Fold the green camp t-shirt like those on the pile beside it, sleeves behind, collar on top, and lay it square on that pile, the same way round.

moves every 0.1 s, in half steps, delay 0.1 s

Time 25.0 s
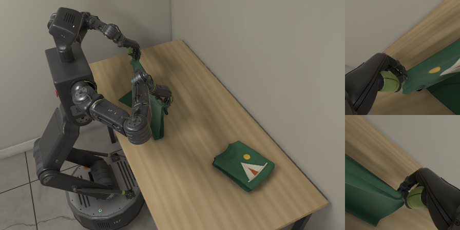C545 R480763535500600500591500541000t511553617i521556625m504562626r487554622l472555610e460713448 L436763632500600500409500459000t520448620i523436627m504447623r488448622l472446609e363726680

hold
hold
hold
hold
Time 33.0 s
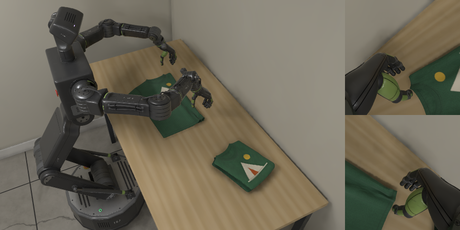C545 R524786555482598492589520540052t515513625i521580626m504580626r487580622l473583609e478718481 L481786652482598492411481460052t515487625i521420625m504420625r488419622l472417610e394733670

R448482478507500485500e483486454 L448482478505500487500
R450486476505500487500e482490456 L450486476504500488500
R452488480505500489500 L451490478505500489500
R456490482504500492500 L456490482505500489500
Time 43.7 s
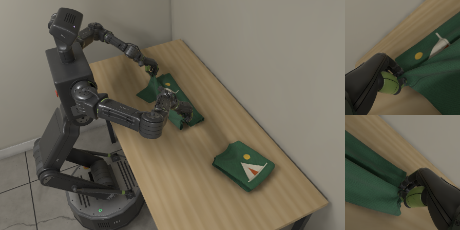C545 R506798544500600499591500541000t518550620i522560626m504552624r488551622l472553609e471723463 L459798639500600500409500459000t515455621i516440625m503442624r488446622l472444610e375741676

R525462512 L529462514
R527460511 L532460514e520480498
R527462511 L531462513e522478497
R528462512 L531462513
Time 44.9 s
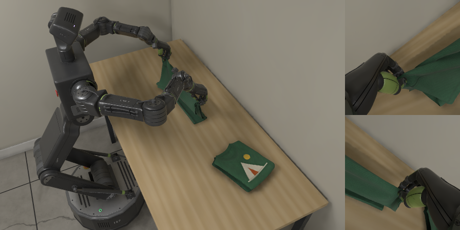C545 R524776552500600500591501541000t518550620i522560626m504552624r488551622l472553609e474714471 L479776648500600500409500459000t515455621i516440625m503442624r488446622l472444610e388731673

R518478509e504486517 L518476509
R516480509 L517478507
R512482506 L515482507
R511484505 L511486505
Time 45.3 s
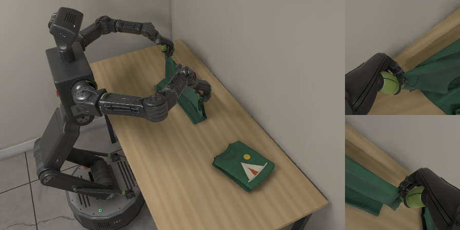C545 R529772554500600499591501541000t518550620i522560626m504552624r488551622l472553609e475711474 L484771650500600500409500459000t515455621i516440625m503442624r488446622l472444610e391729672

R508488502 L507488503
hold
R497498499
hold
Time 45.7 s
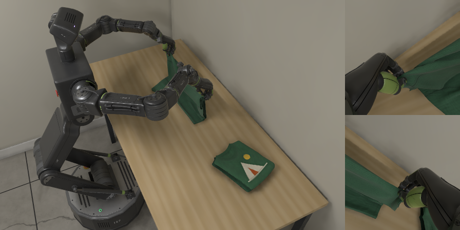C545 R530771555500600500591500541000t518550620i522560626m504552624r488551622l472553609e475711475 L486770650500600500409500459000t515455621i516440625m503442624r488446622l472444610e393729671

hold
hold
hold
L497500499
hold
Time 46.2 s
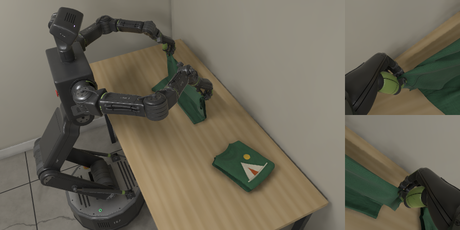C545 R530771555500600500591500541000t518550620i522560626m504552624r488551622l472553609e475711476 L486770650500600500409500459000t515455621i516440625m503442624r488446622l472444610e393729671

hold
hold
hold
hold
hold
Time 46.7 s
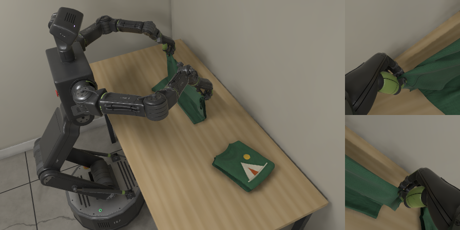C545 R530771555500600500591500541000t518550620i522560626m504552624r488551622l472553609e475711475 L486770650500600500409500459000t515455621i516440625m503442624r488446622l472444610e392729671

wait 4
R494502499 L493500497
R491506497 L489504495
R487508495 L487508495
R485508493 L487510495
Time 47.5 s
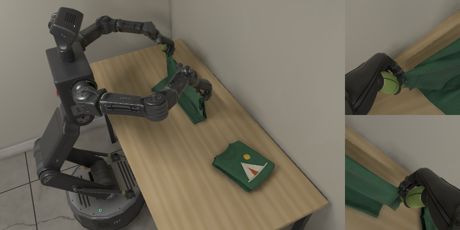C545 R529772555500600500591500541000t518550620i522560626m504552624r488551622l472553609e475711475 L484771650500600500409500459000t515455621i516440625m503442624r488446622l472444610e392729672

R484510491 L484512494
R483512493 L483514493e489500505
R483514493 L480516492
R480516492 L480516492
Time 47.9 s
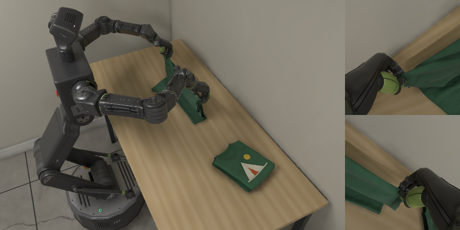C545 R526775553500600500591500541000t518550620i522560626m504552624r488551622l472553609e475712473 L481774649501600500409500459000t515455621i516440625m503442624r488446622l472444610e390730672

R479518490 L476520490
R476520490 L476520490
R475520488 L476520490
R475522488 L475522488
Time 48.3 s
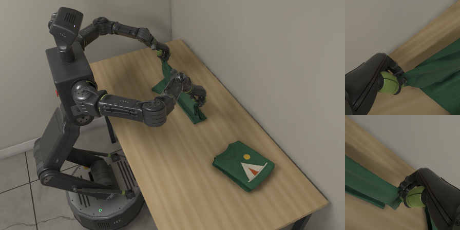C545 R521779551500600500591500541000t518550620i522560626m504552624r488551622l472553609e474714470 L477779647501600500409500459000t515455621i516440625m503442624r488446622l472444610e387732674

R475522488502500499500 L472524488502500499500
R473524489504500495500 L470524489502500496500
R472524488504500492500e492508481 L470524489503500493500
R469526487503500491500e492512481 L469526487504500492500
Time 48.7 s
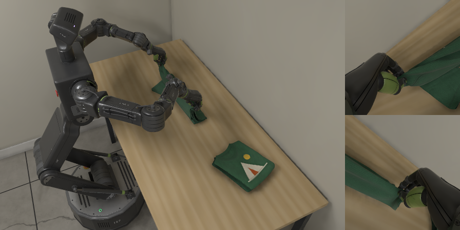C545 R516785549502600501591497541000t518550620i522560626m504552624r488551622l472553609e473717466 L471784644503600501409503459000t515455621i516440625m503442624r488446622l472444610e383734675

R471524486503500491500e492516481 L469528487503500491500
R469526487504500492500 L471528486503500491500
R472526488504500492500 L471526486504500492500
R469528487503500491500 L469528487504500492500
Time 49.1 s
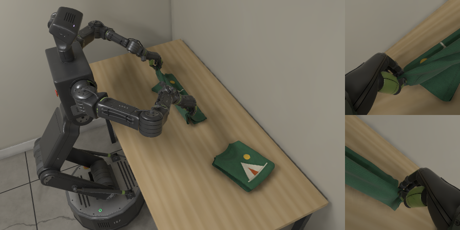C545 R510791546509600504591490541000t518550620i522560626m504552624r488551622l472553609e471720462 L465790641509599504409510459000t515455621i516440625m503442624r488446622l472444610e377738676

R469524487503500491500 L470526489505500489500
R469524487504500492500 L469528487503500491500
R472524488504500492500 L469526487504500492500
R474526487504500492500 L470526489504500492500
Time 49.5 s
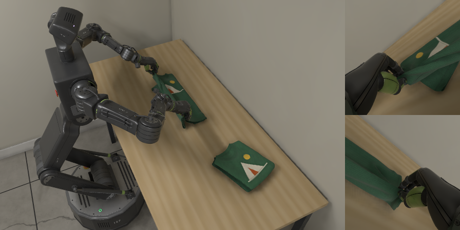C545 R504797543516599507590483540000t518550620i522560626m504552624r488551622l472553609e468725459 L459797639516598507410517460000t515455621i516440625m503442624r488446622l472444610e372742676

R473524489504500492500 L472524488503500491500
R472522488504500492500 L472522488503500491500
R474520487503500491500 L473522489503500493500e487512499
R475520488504500492500e494516495 L475520488503500493500e490510500
